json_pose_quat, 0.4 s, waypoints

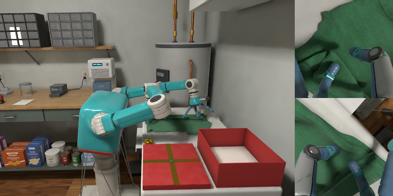R 325 -39 25, 0 7 -100, 5 100 7, 26, tips 0 -20 123, 95 0 110, 0 20 123, -96 0 108. L 639 -30 40, 18 -26 -95, -1 -97 26, 27, tips 0 20 123, 96 0 108, 0 -21 123, -96 0 108. Base. Camera 306 -1214 529, 0 96 -29, 100 -1 -2
{"right": {"position": [0.325, -0.039, 0.025], "rotation": [0.003, -0.025, -0.999, -0.034], "gripper": 0.026, "thumb": [0.000, -0.020, 0.123], "index": [0.095, 0.000, 0.110], "middle": [0.000, 0.020, 0.123], "ring": [-0.096, 0.000, 0.108]}, "left": {"position": [0.639, -0.030, 0.040], "rotation": [0.130, 0.987, 0.006, 0.091], "gripper": 0.027, "thumb": [0.000, 0.020, 0.123], "index": [0.096, 0.000, 0.108], "middle": [0.000, -0.021, 0.123], "ring": [-0.096, 0.000, 0.108]}, "base": [0.000, 0.000, 0.000]}

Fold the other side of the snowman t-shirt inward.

{"right": {"position": [0.331, -0.071, 0.049], "rotation": [0.003, -0.025, -1.000, -0.002], "gripper": 0.027, "thumb": [0.000, -0.021, 0.123], "index": [0.097, 0.000, 0.108]}, "left": {"position": [0.617, -0.039, 0.065], "rotation": [0.151, 0.986, 0.007, 0.074], "index": [0.096, 0.000, 0.109], "ring": [-0.096, 0.000, 0.109]}}
